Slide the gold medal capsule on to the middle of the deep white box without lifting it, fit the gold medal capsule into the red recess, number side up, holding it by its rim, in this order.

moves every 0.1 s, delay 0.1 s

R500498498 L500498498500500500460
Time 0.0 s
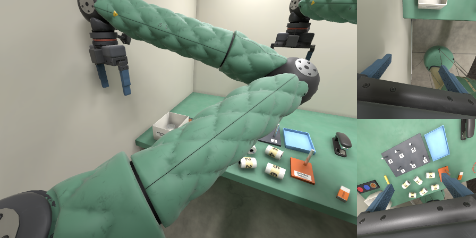C530 R607536410500600500579500439110e626499286 L451541367500600500579500439110e564526337

L505496505499498501460
L512494514497496503460
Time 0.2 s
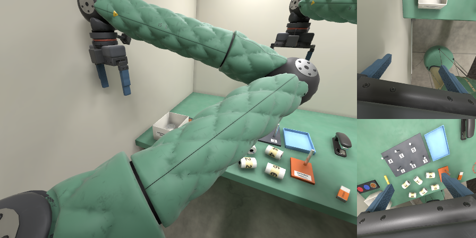C530 R607536410500600500579500439110e626499286 L451541368500600500579500439108e564526337

L518493528495494505460
L522493540494493505460
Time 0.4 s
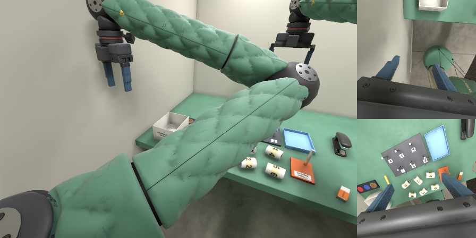C530 R607535410500600500579500439110e626499286 L454540372497600497582500442065e565528337

L523494546494493505460
L523496547494493505463
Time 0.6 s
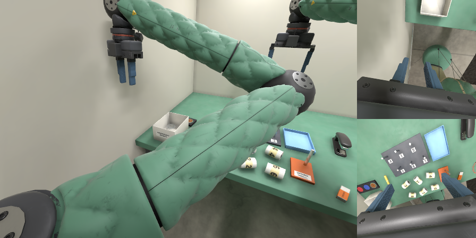C530 R607536410500600500579500439110e626499286 L459539381494599491585501447026e565533338

L522498544492493504500
L522499541489493504500e495506509
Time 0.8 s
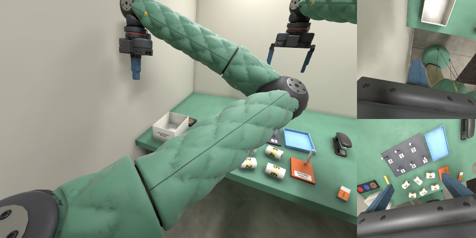C530 R607536410500600500579500439110e626499286 L464539391490599486587501451000e565537340

L522499538487493504500e496485502
L525499537485493505500e495467497
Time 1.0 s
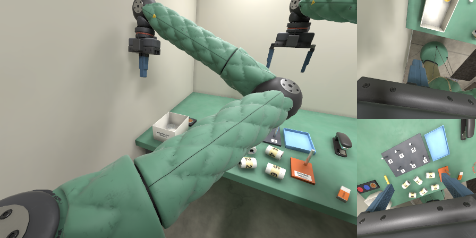C530 R607536410500600500579500439110e626499285 L468539400488596476590500455000e563539342

L525501533484493505500e491458497
L527502531484493505500e485448498
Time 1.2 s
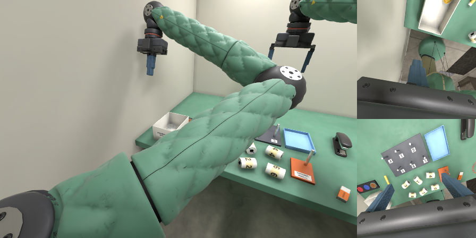C530 R607536410500600500579500439110e626498285 L473539408486592464592498460000e562531341

L528504527484494503500e479441498
R499499498 L530506523485496502500e470435501
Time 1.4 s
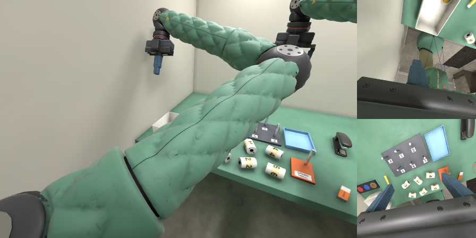C530 R607535410500600500579500439110e626498285 L479540415485586452594497465000e559520340

L529509518486497500500e462436504
L528511512487498499500e454439509
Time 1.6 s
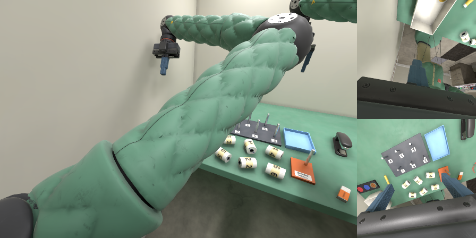C530 R607536410500600500579500439110e626498285 L485542420485580442595494468000e554505339

L528514507488498498500e446444514
L527518502488498497500e443455519
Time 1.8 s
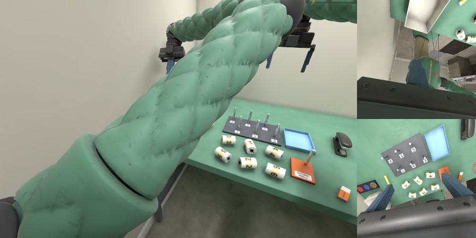C530 R607536410500600500579500439110e626498285 L491545422487574434595491470000e545491340

L526521498490498497500e452472522
L522524495495498497500e486502516
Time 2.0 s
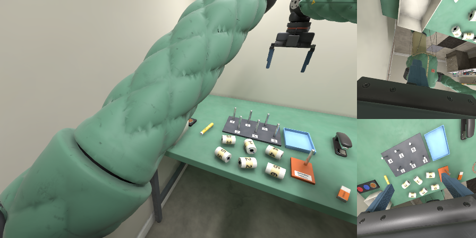C530 R607535410500600500579500439110e626498285 L497550423489568427595487473000e533480342

L520528493500499497500e510519509
R502499498 L516529492508499497500e518517499
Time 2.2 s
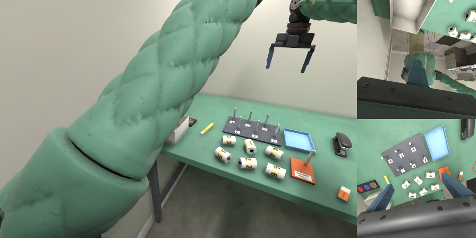C530 R607536410500600500579500439110e627498285 L502556422491566425595484474000e529478343

L510530493514499497500e517509492
L505528494518500497500e517505487
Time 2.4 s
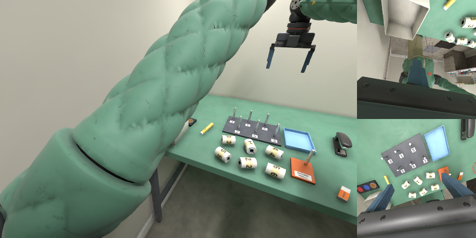C530 R607536410500600500579500439110e626498285 L504562421492571430595484473000e533480341

L503529495520500498500e518504485
L503527497521500498500e518504483
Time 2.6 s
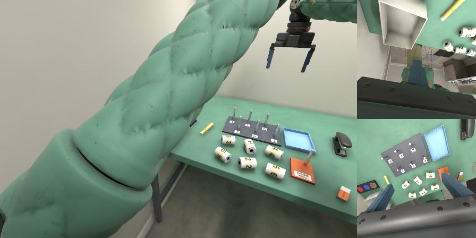C530 R607536410500600500579500439110e626498285 L505569420493580440595486471000e536479338

L502526498521500498500e517504483
L500524499520500498500e515504484
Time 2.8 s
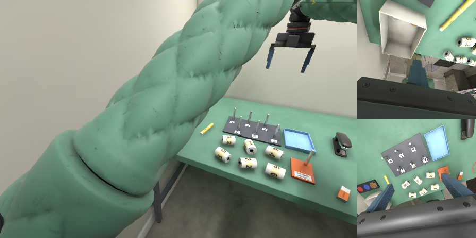C530 R607536410500600500579500439110e627498285 L506575420495588453595489470000e540478333

R500498499 L499522499520500498500e511500485
L498520500520500498500e498488487
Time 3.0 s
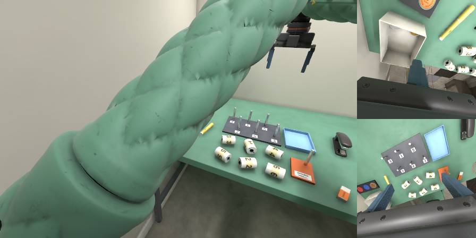C530 R607536410500600500579500439110e626498285 L506580420496594466595492469000e543478328

R499498498 L497519500521500498500e485477490
L497517501521500497500e483477491
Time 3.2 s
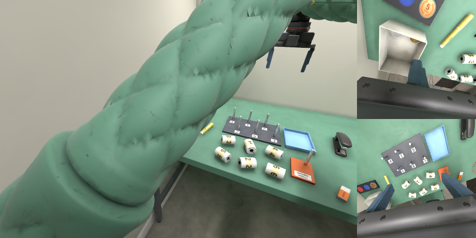C530 R607535410500600500579500439110e626498285 L505585420497598480595496468000e543474324

L498513501518500498500e485483495
L499506500511500499500
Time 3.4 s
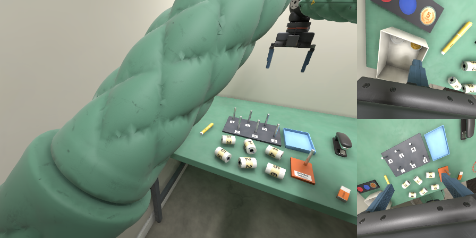C530 R607535410500600500579500439110e626498286 L505589421499600494594499467000e538468321

hold
hold
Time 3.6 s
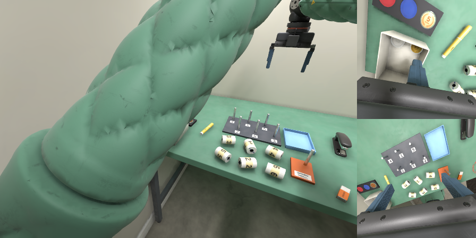C530 R607535410500600500579500439110e626498286 L505590421500600500595500467000e536464319

hold
hold
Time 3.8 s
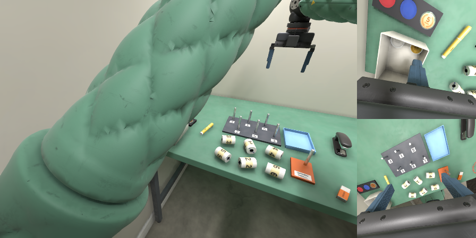C530 R607536410500600500579500439110e626499286 L505590421500600500594500467000e536464319

hold
L500497497
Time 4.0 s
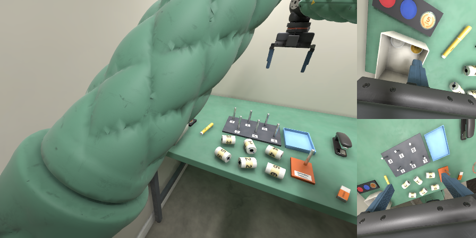C530 R607535410500600500579500439110e626498286 L505590421500600500594500467000e536464319

L500497497
hold
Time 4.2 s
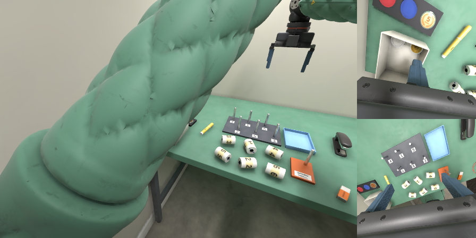C530 R607535410500600500579500439110e626498286 L505590421500600500594500467000e536464318

hold
L499504500
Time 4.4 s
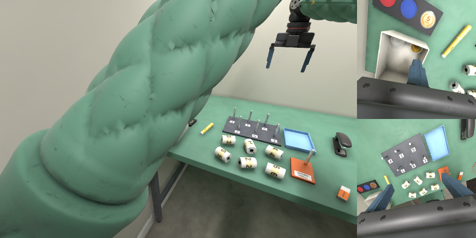C530 R607535410500600500579500439110e626498286 L505590421500600500594500467000e536464318

L498511501
L497514502
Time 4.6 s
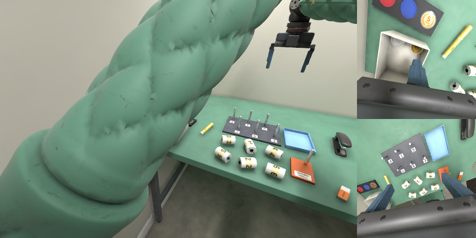C530 R607535410500600500579500439110e626499286 L504591421500600500594500467000e536464319

L497516502
L498523500e501515522
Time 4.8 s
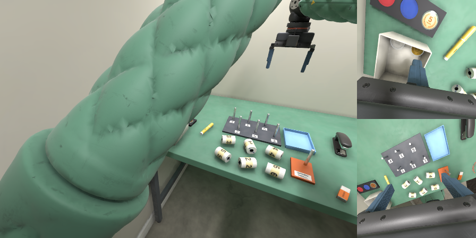C530 R607535410500600500579500439110e626499286 L504595422500600500594500467000e536466321

L500530499e501517524
L500531499e503520524
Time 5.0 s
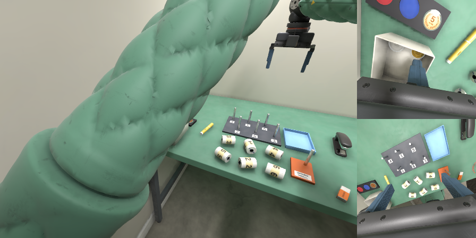C530 R607536410500600500579500439110e626499286 L503601422500600500595500467000e535468324

L500530498e504521523
L500522498
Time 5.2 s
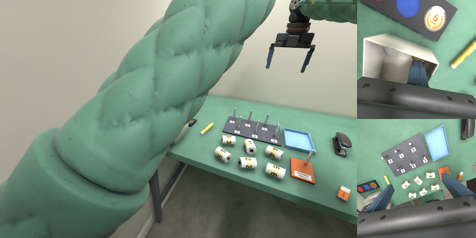C530 R607536410500600500579500439110e626499286 L503608422500600500594500467000e535470328

L500515498
L500509499
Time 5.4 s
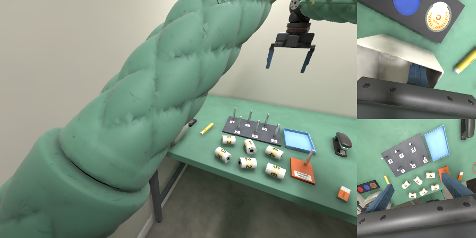C530 R607536410500600500579500439110e626499285 L503613421500600500594500467000e535472331

L500507499
hold
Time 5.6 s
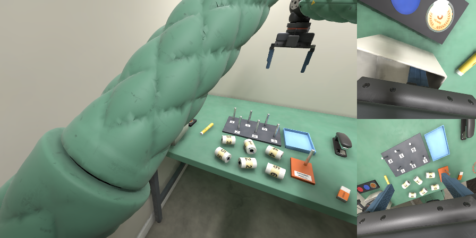C530 R607536410500600500579500439110e626498285 L503615422500600500594500467000e536473332

L500502499
hold
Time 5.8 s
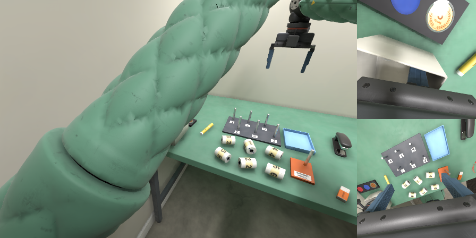C530 R607536410500600500579500439110e626499286 L504615422500600500594500467000e536474333

hold
L497501497
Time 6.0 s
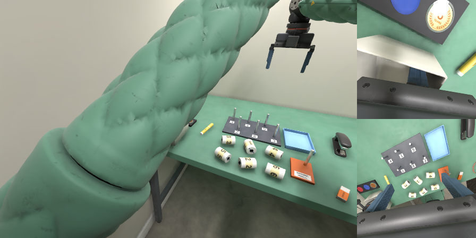C530 R607536410500600500579500439110e626499286 L504615422500600500594500467000e536474333

L492500494
L486500490
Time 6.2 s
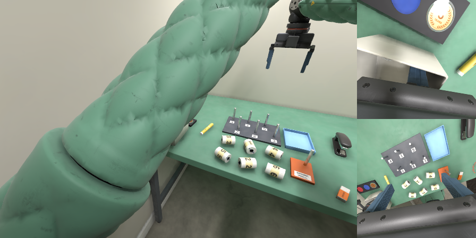C530 R607536410500600500579500439110e626499286 L503615421500600500594500467000e535474333

L481500488e492499508
L479500486
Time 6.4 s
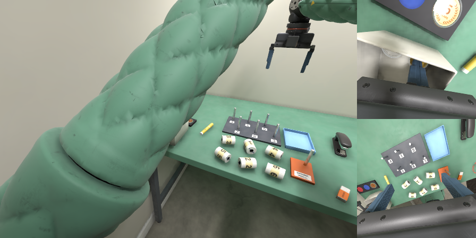C530 R607536410500600500579500439110e626499286 L500615420500600500594500467000e534473333

L479500487
L482500488
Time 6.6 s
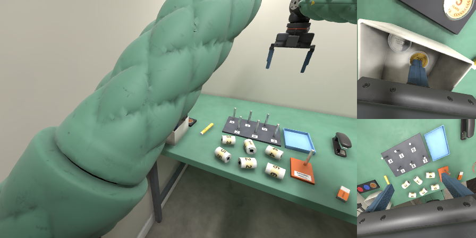C530 R607536410500600500579500439110e626499286 L496615417500600500594500467000e531470333

L486500490
L491500492
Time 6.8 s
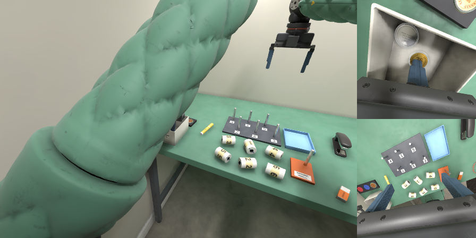C530 R607536410500600500579500439110e626499286 L492615415500600500594500467000e530469333

L495499495
L497496497
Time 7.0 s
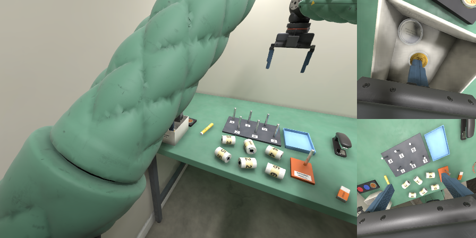C530 R607536410500600500579500439110e626499286 L491615414500600500594500467000e529468333

L499493499500501500540
L502491500500501500540
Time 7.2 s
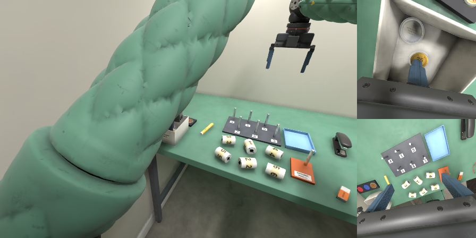C530 R607536410500600500579500439110e626499286 L490614414500600500594500467000e529468333

L504492501500500500540e505506502
L503495500500500500540e504507504
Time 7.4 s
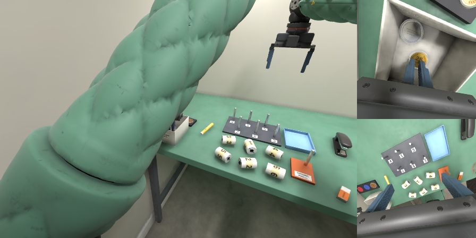C530 R607536410500600500579500439110e626499285 L491613414500600500594500467021e529467332

L501498499500500500527e504508506
Le505508506
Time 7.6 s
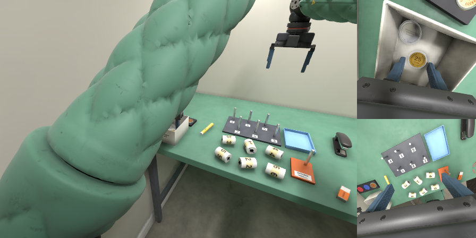C530 R607535410500600500579500439110e626499285 L491612414500600500594500467058e529467332

hold
L501498499
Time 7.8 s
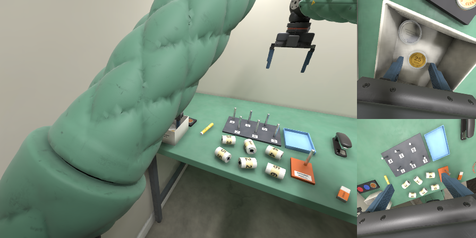C530 R607536410500600500579500439110e626499285 L491612414500600500594500467059e529467332

hold
hold
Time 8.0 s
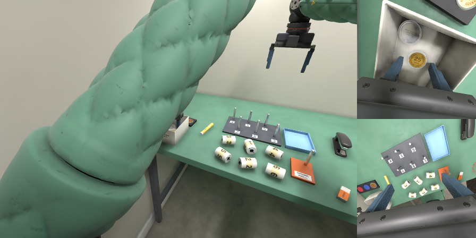C530 R607536410500600500579500439110e626499285 L491612414500600500594500467059e529467332

hold
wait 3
L500499499
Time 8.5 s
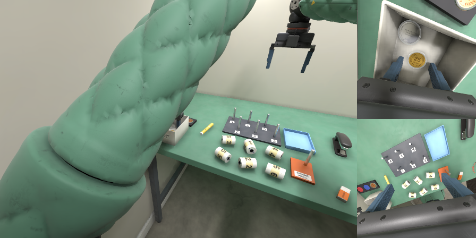C530 R607536410500600500579500439110e626499285 L491612414500600500594500467059e529467332

hold
hold
L500498499
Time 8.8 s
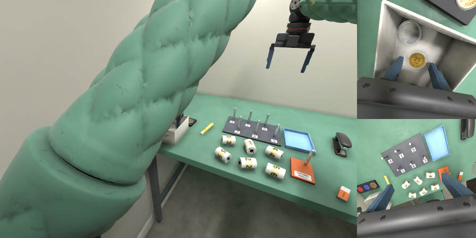C530 R607536410500600500579500439110e626499285 L491612414500600500594500467059e529467332

hold
L501502499
L501505499
L500506499
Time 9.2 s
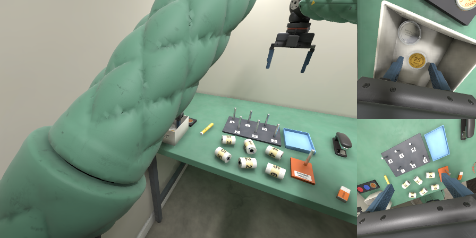C530 R607536410500600500579500439110e626499286 L492613415500600500594500467059e529468332

L500503499
L500500499
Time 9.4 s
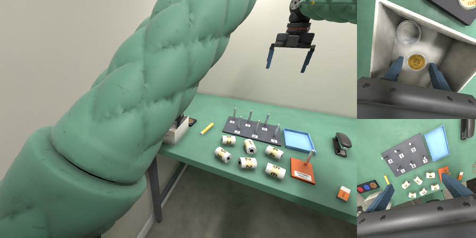C530 R607536410500600500579500439110e626499285 L492615415500600500594500467059e529469333

hold
L500498499500500500483
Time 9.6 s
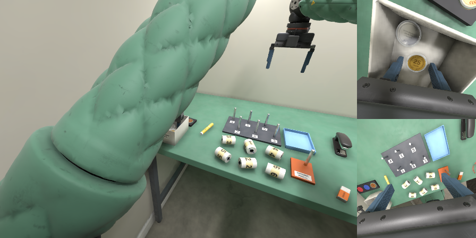C530 R607536410500600500579500439110e626499285 L492615415500600500594500467059e529469333

hold
hold
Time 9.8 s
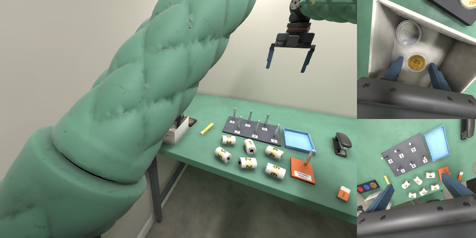C530 R607536410500600500579500439110e626499285 L492615415500600500594500467059e529469334

hold
hold
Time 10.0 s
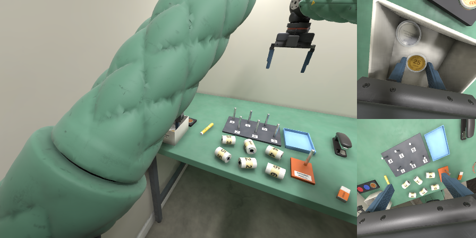C530 R607536410500600500579500439110e626499285 L492615415500600500594500467045e529469334

hold
L500493499501495500496
L500487499501489500500e511507497
